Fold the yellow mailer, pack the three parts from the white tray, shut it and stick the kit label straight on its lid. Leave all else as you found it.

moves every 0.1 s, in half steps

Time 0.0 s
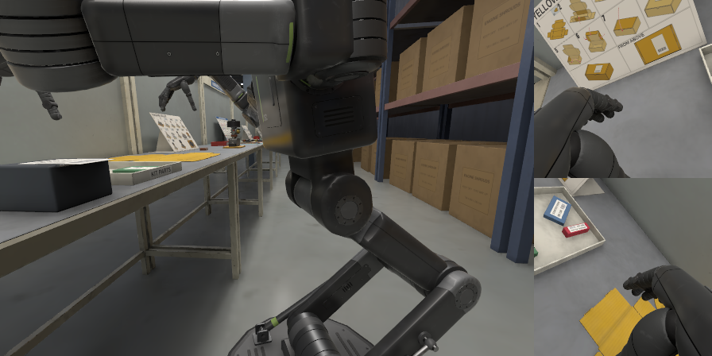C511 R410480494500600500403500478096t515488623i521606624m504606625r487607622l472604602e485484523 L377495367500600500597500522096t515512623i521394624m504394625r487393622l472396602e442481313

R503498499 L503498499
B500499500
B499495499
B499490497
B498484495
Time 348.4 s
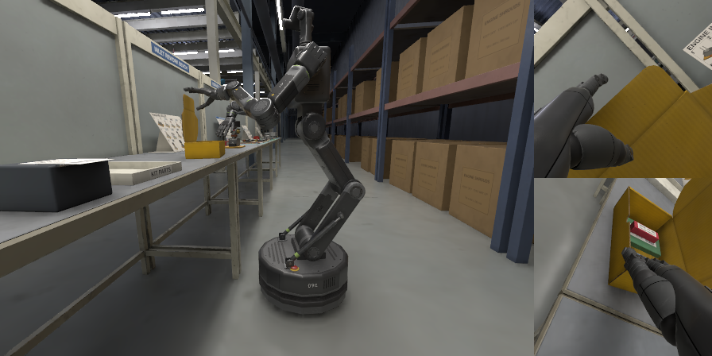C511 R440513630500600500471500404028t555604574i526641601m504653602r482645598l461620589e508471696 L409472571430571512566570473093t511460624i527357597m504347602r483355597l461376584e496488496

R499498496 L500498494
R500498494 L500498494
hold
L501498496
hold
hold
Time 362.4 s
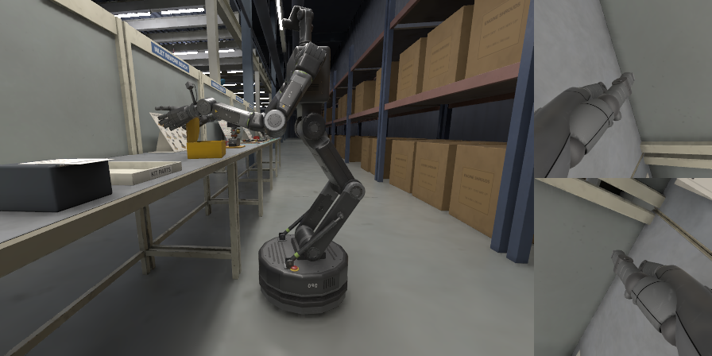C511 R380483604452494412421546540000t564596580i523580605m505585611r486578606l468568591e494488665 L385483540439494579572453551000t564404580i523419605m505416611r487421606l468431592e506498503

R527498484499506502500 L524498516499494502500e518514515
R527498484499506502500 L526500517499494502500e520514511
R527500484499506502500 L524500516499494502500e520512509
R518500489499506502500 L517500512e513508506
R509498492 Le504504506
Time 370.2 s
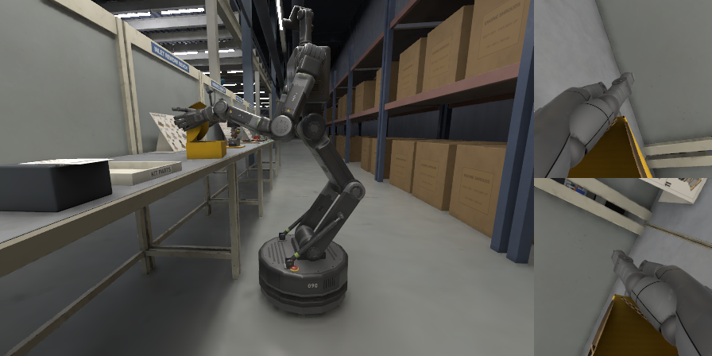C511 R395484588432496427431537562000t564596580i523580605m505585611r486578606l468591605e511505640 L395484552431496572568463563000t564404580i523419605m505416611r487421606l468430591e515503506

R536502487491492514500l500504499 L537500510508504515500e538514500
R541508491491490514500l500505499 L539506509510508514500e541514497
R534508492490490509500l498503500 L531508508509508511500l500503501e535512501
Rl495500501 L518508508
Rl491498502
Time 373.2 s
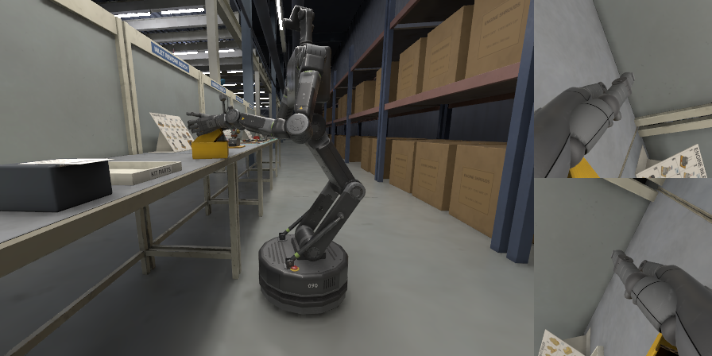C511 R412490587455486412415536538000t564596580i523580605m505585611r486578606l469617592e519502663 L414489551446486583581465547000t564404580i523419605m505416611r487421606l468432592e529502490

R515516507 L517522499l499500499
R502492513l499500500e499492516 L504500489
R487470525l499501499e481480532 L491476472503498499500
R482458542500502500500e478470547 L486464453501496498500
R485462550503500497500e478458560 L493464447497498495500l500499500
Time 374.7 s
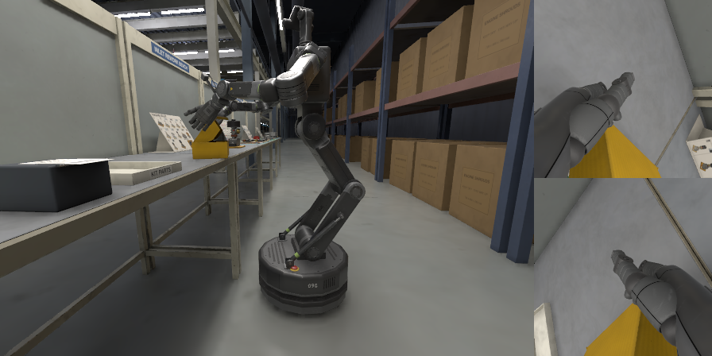C511 R413487602485520403431568525000t564596580i523580605m505585611r486578606l469615594e496458695 L421487537463519591561431539000t564404580i523419605m505416611r487421606l468432591e517469457

R503498503506486481500 L509498492496508482500
hold
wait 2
L502498501
hold
R504498501
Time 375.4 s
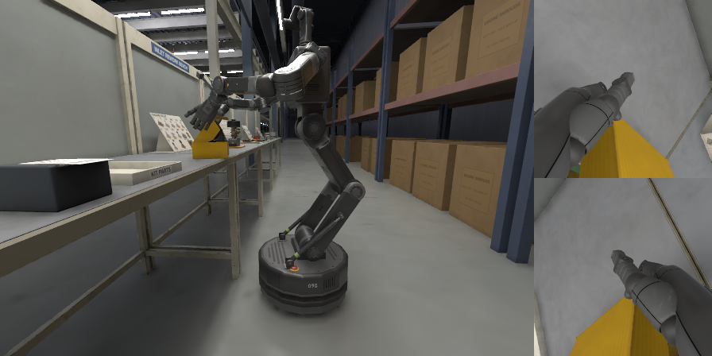C511 R413488602492524403436573523000t564596580i523580605m505585611r486578606l469615594e493456694 L422487536468524592557427538000t564404580i523419605m505416611r487421606l468432591e516466456

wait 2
R502498501 L504498501
hold
L502498501
Lt501501500i500500501
Lt509511506i500497507m500499501r500500501
L502498501t512539525i499489517m500494506r500498504l501498504
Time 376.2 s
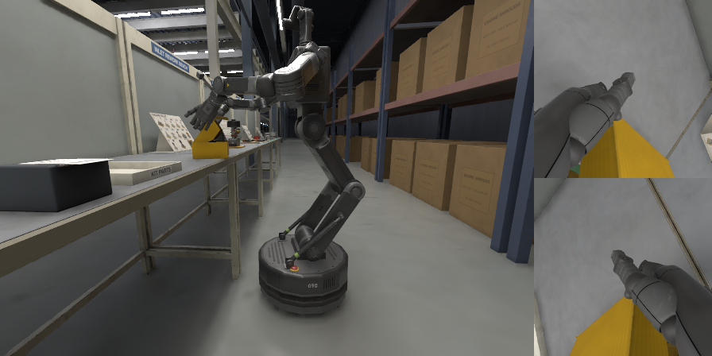C511 R413488602492524403436573523000t564596580i523580605m505585611r486578606l469615594e494456694 L422488536468524592557427538000t566406581i523418607m505415611r487421606l468432591e516467456

Lt494569540i499476517m500489510r500487512l502488512
Lt455589538i498478510m500482512r501477514l503474514
Lt446571521i499491503m500488507r501477510l503469507
Lt455541505i499499501r501488504l503479500
Lt479519497m500496501r500496501l502493498
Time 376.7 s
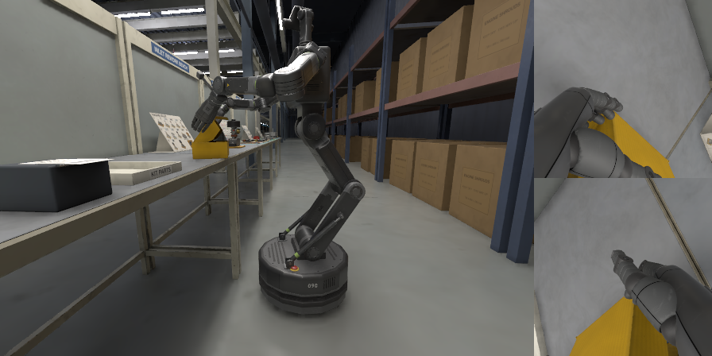C511 R413488602492524403436573523000t564596580i523580605m505585611r486578606l469615594e494456694 L422488536468524592557427538093t525504625i521395624m504397624r488395621l471399603e515467456

Lt491508498i500499500r500498500l501498499
Lt496504499l500498499
Ll500499500
Ri500501501 Lr500499500l500499500
Rt499501499i500509505m500504502r500501501
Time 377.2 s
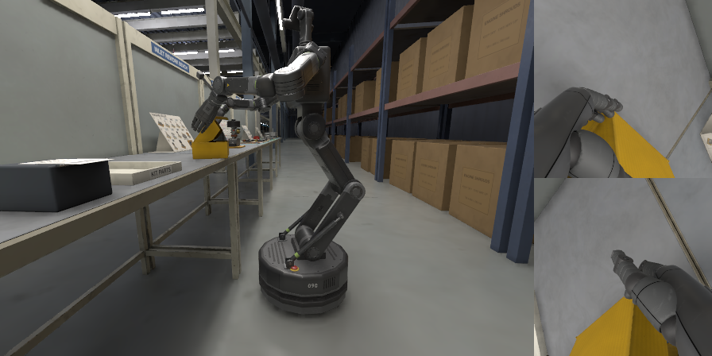C511 R413488602492524403436573523000t564596580i523580605m505585611r486578606l469615594e494456694 L422488536468523592557427538096t516512623i521394624m504394625r487394621l472396603e515467456

Rt496504497i501530509m500522508r500512506l499503498
Rt493506497i503549500m500546505r498536508l497505496
Rt495505497i503548490m499554495r497556497l494505494
Rt496504498i502530486m499542486r497546491l493505494
Rt496503499i501512490r498529485l494504495
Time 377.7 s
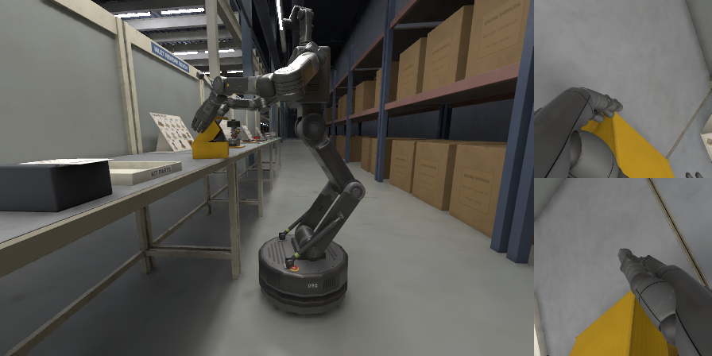C511 R413488602492524403436573523023t559602576i526637603m504643612r483632608l464619590e494456694 L422488536468524592557427538096t515512623i521394624m504394625r487393621l472396603e515467456

Ri501506494m500509492r499512490
Rm500506494
R503498503501498503500t499501499r500503497l499502497 L503496499497502501500t500493501i500503501m500504500r500504500l500503501
R509502511505488510500t502500499m500502498l500500499 L505492497491508503500t500487501i500509501m500509500r500510500l500507504
R513506519511478518500 L510486495483514507500t500485501i500511501m500512500r500513500l500510505
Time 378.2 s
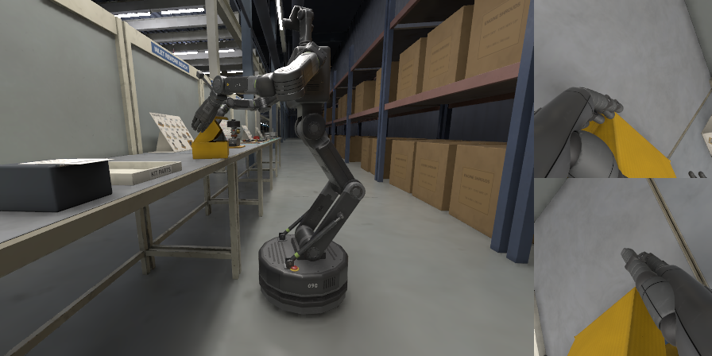C511 R414488603495525403433571522030t556604575i527643597m504654602r482645598l461621588e494456695 L422487535470526592558428539092t516505624i521398625m504398625r487397621l472401605e515466456

R515506524512472521500t500500499l500499500 L513482494478518508500t499487500i500512500m500512500r500512500l500511504
R515506524512470521500l499503496 L513484494478518508500t500488500i500511500m500512500r500513500l500510503
R515506524512470521500 L511484493480518508500t500488500i500512500m500512500r500513500l500508501
R516506522513470523500l499504495 L511484493480520510500t500492500i500512500m500512500r500512500l500506500
R516506520513470523500 L511482493480520510500t500493500i500502500m499500500r500503500l500502500
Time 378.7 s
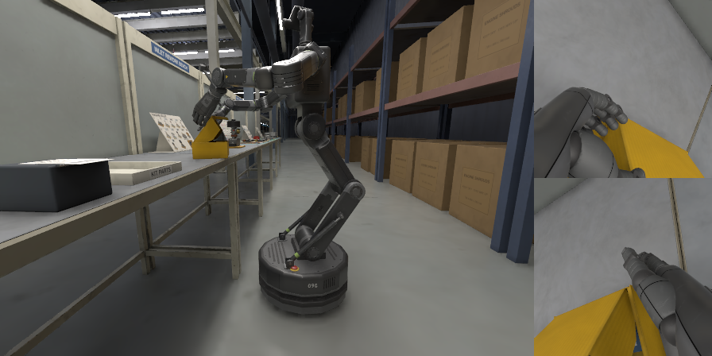C511 R418490609513536408417555509030t556604574i527643597m504653602r482645598l460620589e497456697 L425484534482541590569441541054t515486624i521417625m504417625r488418621l472416609e514461454

R516508522513470523500 L511482493478518508500t501481497i500507499m500502499r500502500l500502500
R516506522512472521500 L510482495478518508500t500501500i500501500m500501500r500502500l500503500
R516506522512472521500 L512484496478518508500t501492498i500509499m500507499
R516506522514470522500 L512484496480520508500t499509501i500500501m500504500
R518506523514470522500 L512482496480518508500
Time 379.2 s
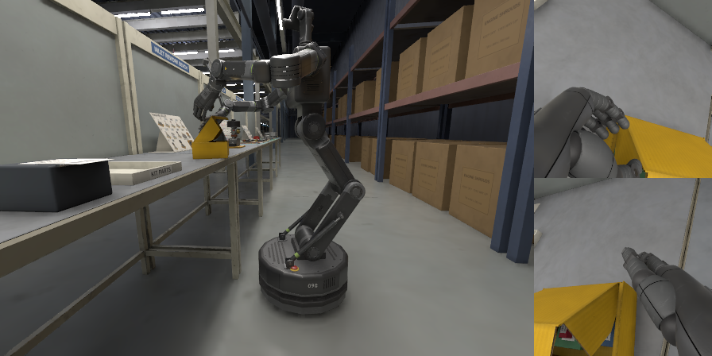C511 R422493615528550418408537492030t556604574i527643597m504653602r482645598l460620588e499457698 L428481532493556582580453538039t516477623i521425625m504422624r488421621l472419609e512457453

R518504521511470523500 L512482496480518508500i500497500m500500501
R516506520512472521500e504494506 L513484494478518509500
R516506520514472522500 L513484494478520509500
R518506521514470522500 L512484496480520508500t500501500
R518506521511470523500 L512484496480518508500
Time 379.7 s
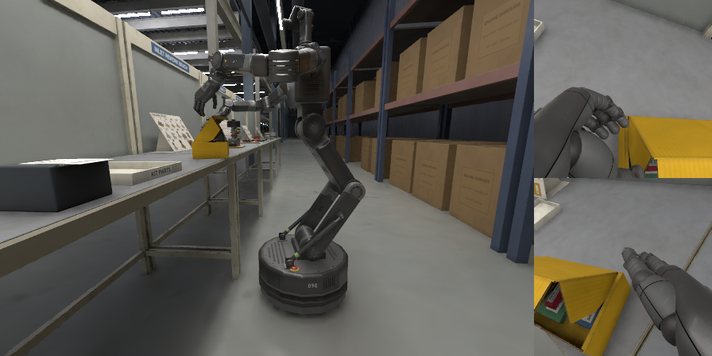C511 R427496622536565433407521470030t556604574i527643597m504653602r482645598l460620588e501456699 L431478530502570571589466531047t515484624i521422625m504422625r488422621l472420609e511454453

R518506521512470521500 L512484496478518508500
R518504521512472521500 L512484496478518508500
R518506521514472522500 L512484496480518508500
R518508521514470522500 L512484496480518508500e495480496
R519506519511470523500 L512484496480518508500
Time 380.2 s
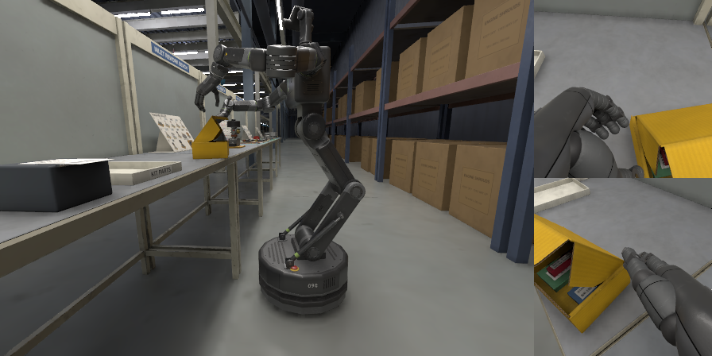C511 R431499628537579451415508448030t556604574i527643597m504653602r482645598l460621588e502455700 L434475529506582556595478522048t515484624i521422625m504422625r488422621l472420609e509450452

R519506519511470523500 L513484494478520508500
R521506520512472521500 L514484496478520509500
R520506522514472522500 L514484496478518509500
R520506522514470522500 L514484496480518508500
R521506520512470521500 L514486496480518508500
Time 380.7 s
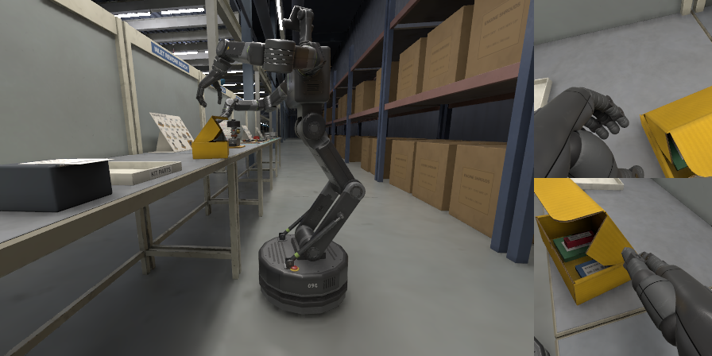C511 R435501634530590469430499428030t556604574i527643597m504653602r482645598l460621588e505454702 L437471527508592538599488509048t515484624i521422625m504422625r488422621l472420609e507446452

R519506519512472521500 L514486496480518508500
R521508520512472521500 L514484496478518508500
R521508520512470521500 L514484496478518508500
R521508520514470522500 L514486496480520508500
R520506522514472522500 L514486496480520508500
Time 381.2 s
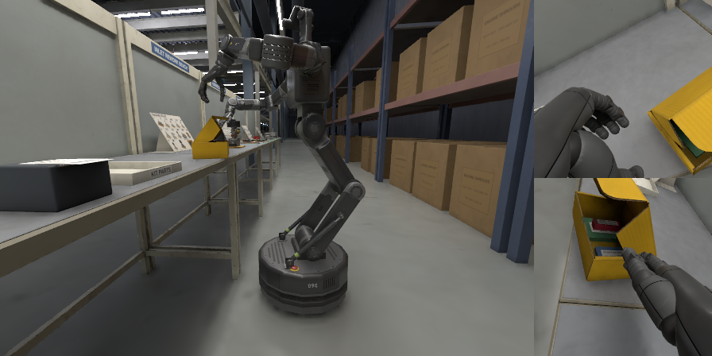C511 R439504639520597484450496414030t556604574i527643597m504653602r482645598l460621588e508453704 L440468526506598521600495495048t515484624i521422625m504422625r488422621l472420609e506444452

R520508522512472521500 L515486494480518508500
R521508520512472521500 L514486496478518508500
R520508515512472521500 L512488502480516508500
R518510508511476518500 L507490517482512509500
R512512489505486510500 L495500553490502509500
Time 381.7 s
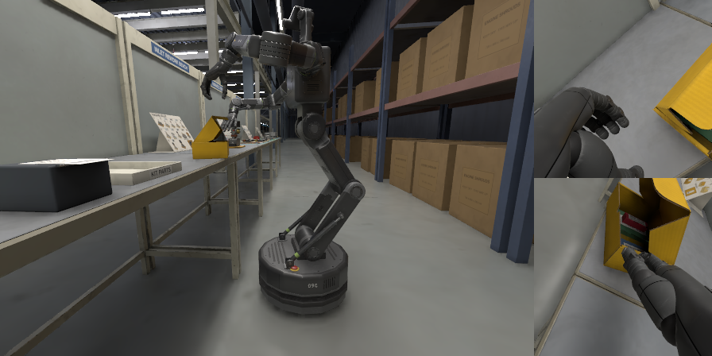C511 R443506645503600498473499404030t556604574i527643597m504653602r482645598l460621588e513451707 L442466525501600503598500480048t515484624i521422625m504422625r488422621l472420609e503442454

R506514468e489504494 L481506589497490508500
R502516456 L475512607502484507500
R500516456500500500500 L474512609501482509500
R503516454 L476512608501484509500
R505514455 L479510607501484509500e429506605
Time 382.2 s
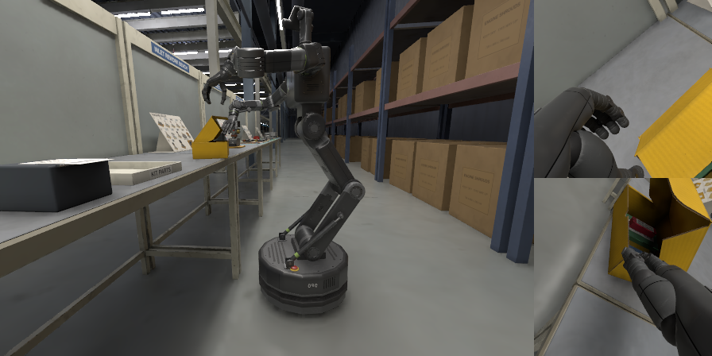C511 R444511635500600500477500403030t556604574i527643597m504653602r482645598l460621588e509454704 L436468551493600500599507491048t515484624i521422625m504422625r488422621l472420609e482446475

R505514455 L479510607501484509500e437500606
R505514460 L480508597501484511500
R504508474 L489504558
Rl500500499 L498500518
R502496494 L503498497
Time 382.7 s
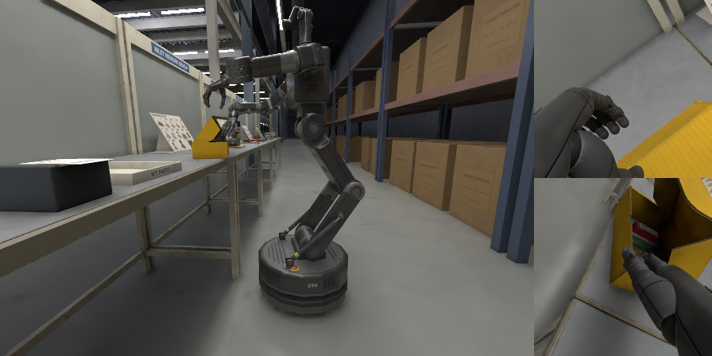C511 R445514628500600500477500403030t556604574i527643597m504653602r482645598l460621587e506457702 L431470570487599499599513501048t515484624i521422625m504422625r488422621l472420609e472446494

hold
Rl500503496
R502498501
R502500501 L503502499
R504510499 L506512500
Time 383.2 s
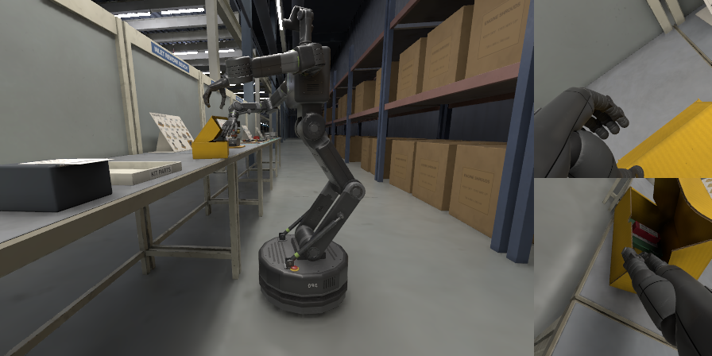C511 R445514628500600500477500403030t556604574i527643597m504653602r482645598l461620588e506458702 L431471570487599500599513501048t515484624i521422625m504422625r488422621l472420609e472447494

R505520497 L511524499501500503500
R505526497 L513530500501500504500
R504526499l499502497 L513530500
R504526499 L512530502499500502500
R506526500 L510530501501500504500
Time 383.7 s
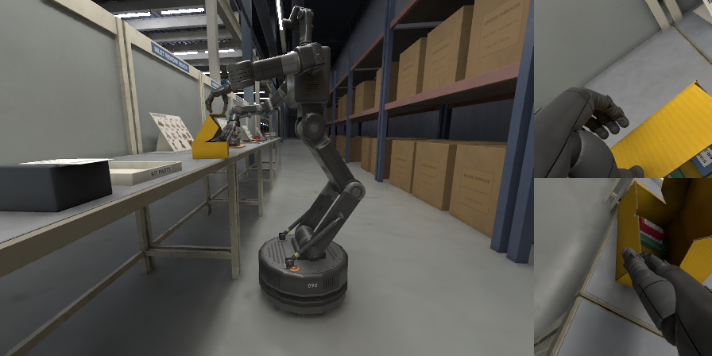C511 R445520628500600499477499403031t556604574i527643597m504656599r482645598l461620588e507460701 L433477570485599500599515501048t515484624i521422625m504422625r488422621l472420609e473451493

R505520497 L504538499501500504500
Rm501496505 L501548498501500504500
Rm501493509 L497550497500500506500t501500500
Rm501492510 L495552496500500513500e512522496
Rm501490512 L491552495500500519500
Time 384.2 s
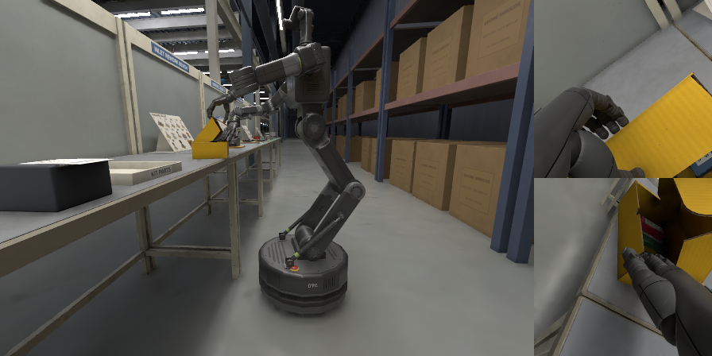C511 R446522628499600496476496403033t556604574i527643597m504659594r482645598l461620588e508460701 L434489571479598500598521501051t515487624i521421625m504422625r488422621l472420609e476458492

Rm501489513 L493552496501498523500t500497500i500501501
Rm502488514 L506548496499498529500t500495500i500502500m500501500r500505500l500505500
R504510501m502488514 L516544497499500535500t500491500i500504500m500502500
Rm502487514 L522544499500500538500
Rm502487515 L522544499500500538500e519538506
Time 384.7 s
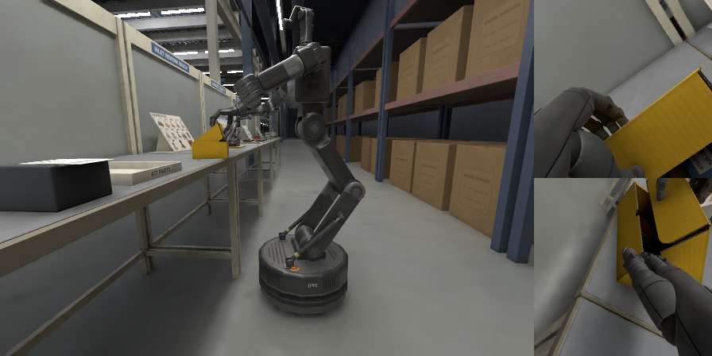C511 R446521627498600496476495403032t556604574i527643597m504658596r482645598l461620588e508460701 L435500571454589499589546501046t515484625i521422625m504423625r488426622l472424609e481467492

Rm502486516 L520546498500500538500t500496500i500501500e518536510
Rm502486515 L515546499501500536500t500499500
L509528499501500523500i500501500
Rm502485516 L501510498t500500499i499500500m500500499
Rm502485516
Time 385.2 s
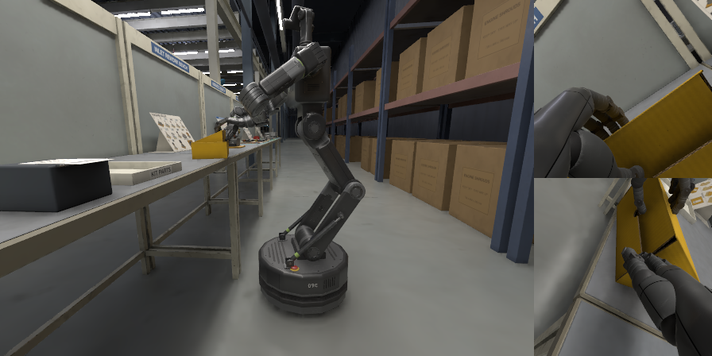C511 R445521627498600495476495403031t556604574i527643597m504656598r482645598l461621588e508460701 L438508571434575499575566501048t515485624i521422625m504422625r488425622l472424609e484474493

Rm502484516 Lr500501500
Lt501500500r500501500
Rm502483517 Li501501500r500501500
Rm502483517 Lt501498501
Rm502482517 Lt500497501
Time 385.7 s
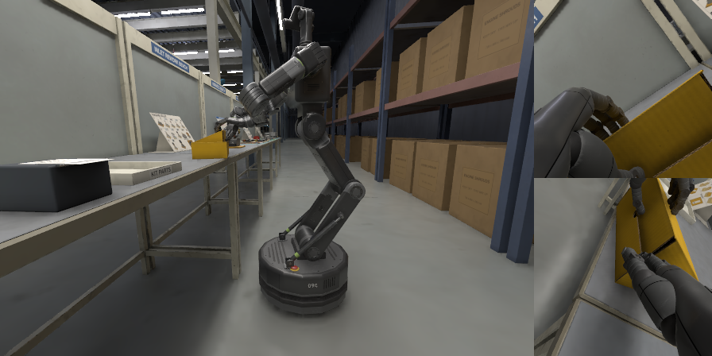C511 R445521627498600495476494403031t556604574i527643597m504656599r482645598l461621588e508460701 L438508571434575499575566501049t515486624i521422625m504422625r488425622l472424609e484474493

R504508501 L499500497500500494500t500495500i500502499m500501500
R504496501m502481517 L500498494501500479500t500496500i500502500
R504486506m503482517 L503496491500500468500t500497500i500501500
R506480515m503483515 L504496489499500464500t500498499r500501500e492480487
R511476529m502486512 L504498489499500464500t499497500e491478489
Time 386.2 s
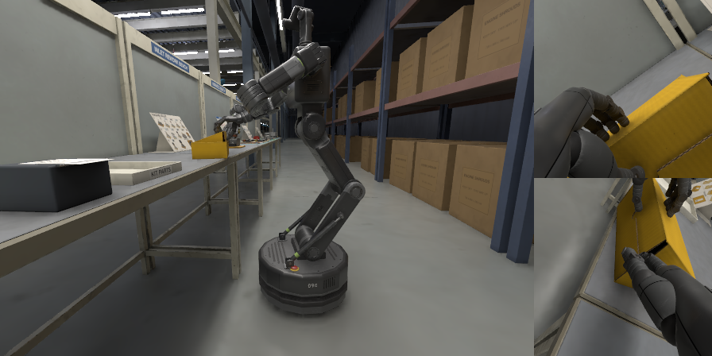C511 R446518629499600498476498403023t556604574i527643597m507639615r482645598l461621588e508459702 L439507570452588499588548501048t515484624i522421625m504421625r488425622l472424609e483471491

R517472550m500498502 L504498493501500466500e492482493
R520468566m498510492 L505500497502500469500t500499500e492486497
R522468566m498512489 L504502499501500471500t500501500i499501500m500501501r500495500l500495500
R522464560m498510491 L503502499499500470500
R522462554m499508492 L501504498499500470500r500496500
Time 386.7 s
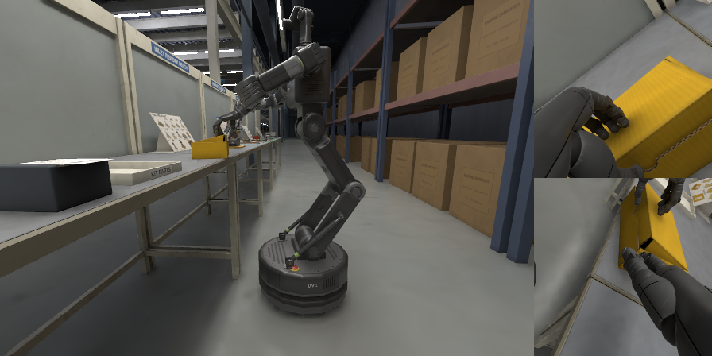C511 R451509645500600499477499403028t556604574i527643597m504650606r482645598l461621588e517449709 L441508570478597499597522501048t515484624i521422625m504420626r488422622l472420609e481467490

R518466546 L501504498500500468500
R511476529 L499506497501500466500m500503499
R506486515 L498508499501500465500
L498510499501500465500m499504499e490486509
L498512499499500470500
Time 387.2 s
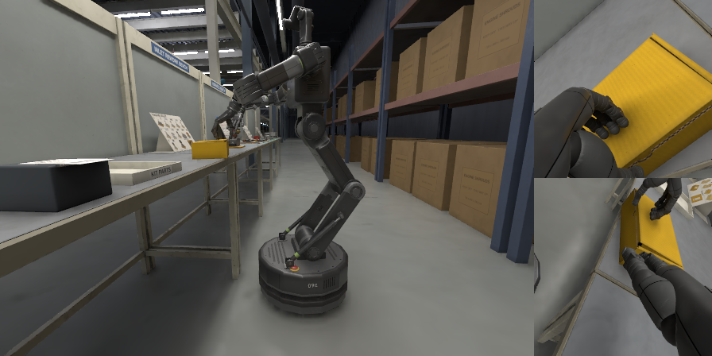C511 R453505651500600499477499403030t556604574i527643597m504653602r482645598l460621588e522443712 L441510570507600500600493501047t515484624i520421625m504423625r488421622l472420609e479465492

L501516498500500481500i501501500m499500500
L501510498501500490500m500499500
L503488497
L501466496500500500500
Rl500500499 L501446498500500506500
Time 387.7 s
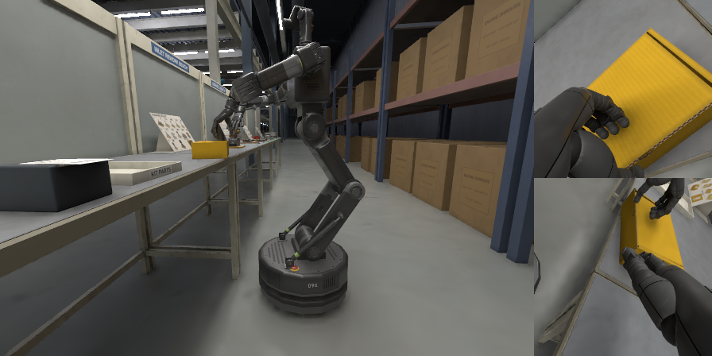C511 R453505651500600500477500403030t556604574i527643597m504653602r482645598l460621587e522443712 L441508570513599500599487501047t515484624i521422625m503422625r488421622l472420609e479463492

L503432499499500515500
L505418497499500521500
Rl499503496 L507424498499500521500e485468499
L505456497
hold
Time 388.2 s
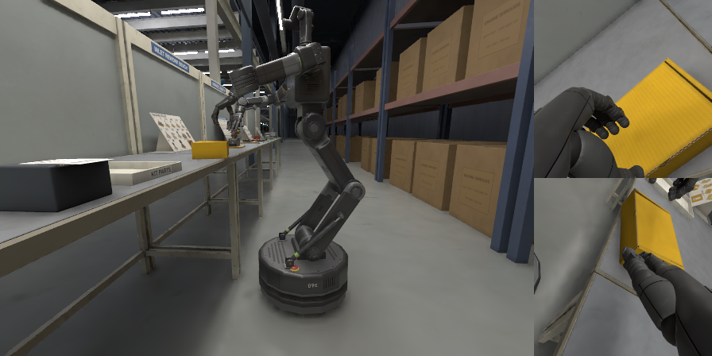C511 R453506651500600500477500403030t556604574i527643597m504653602r482645598l461620589e522444712 L442493570500600500600500501047t515484624i521422625m503422625r488421622l472420609e476457492

hold
hold
R503498499
hold
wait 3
B500502500
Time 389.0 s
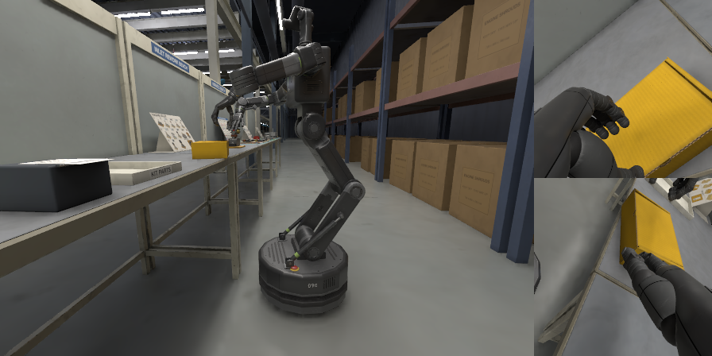C511 R453505651500600500477500403030t556604574i527643597m504653602r482645598l460621588e522443712 L442493570500600500600500501047t515484624i521422625m503422625r488421622l472420609e476457492

B501509501
B502519503
Rl500502497 L501498490 B504530505
B505541507
B506550508
